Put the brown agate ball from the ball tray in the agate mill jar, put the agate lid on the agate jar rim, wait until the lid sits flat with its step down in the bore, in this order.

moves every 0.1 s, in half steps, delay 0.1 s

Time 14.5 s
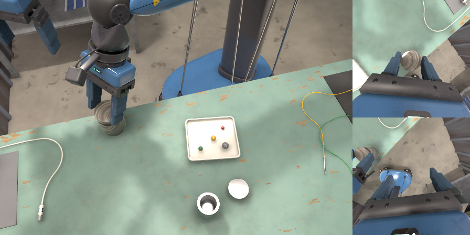C560 R423610359500600499404500527094e466571424 L458633331477593470421500562054e542572387

hold
L500502500
L503506499502500501500
L503506499
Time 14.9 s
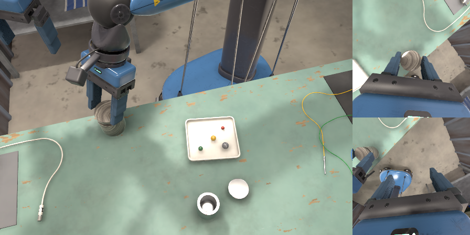C560 R423610359500600499404500527094e466571424 L458633331477593470421500562054e542572387

L502506501
hold
L500502500
L500502500
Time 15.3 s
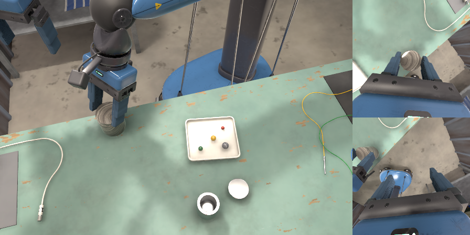C560 R423610359500600499404500527094e466571424 L458634331476593471421499562054e542573387

hold
hold
L500500500500500500519
hold
hold
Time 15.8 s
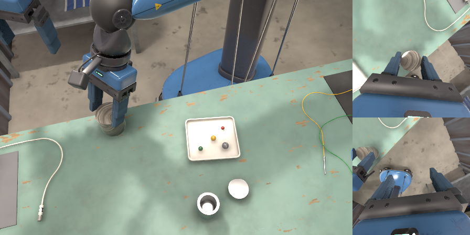C560 R423610359500600499404500527094e466571424 L458635331476593471421499562061e542572386

hold
hold
hold
L502490501
L501474503
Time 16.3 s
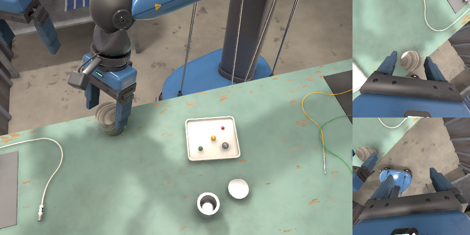C560 R423610359500600499404500527094e466571424 L458635331476593471421499562073e542572386

L506454509501500498522
L515436517
L521428526
L526428533
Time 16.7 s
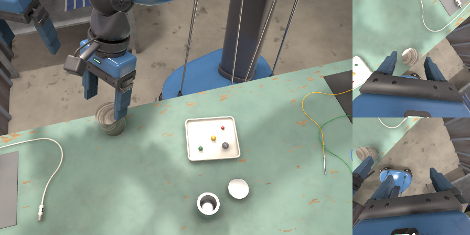C560 R423610359500600499404500527094e466571424 L460623333477593471421499562075e545575389

L525440531
L517458524
L510476514500500500500
L504490505
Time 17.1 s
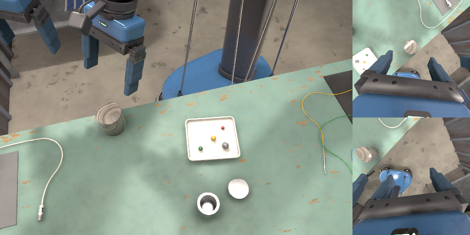C560 R424610359500600499404500527094e466571424 L464612339476593471421499562094e547577391

hold
L500500500
hold
hold
